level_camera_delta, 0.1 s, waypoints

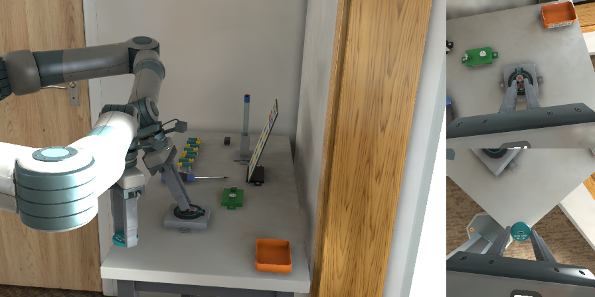R -201 554 942, 0 100 0, 55 0 -83, 55. L -84 574 1142, 42 91 -3, -8 0 -100, 19. Base. Camera 623, 1 35 94, 100 -3 0

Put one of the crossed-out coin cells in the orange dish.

R500500501500499500490 L520480480500500500494 B500500500
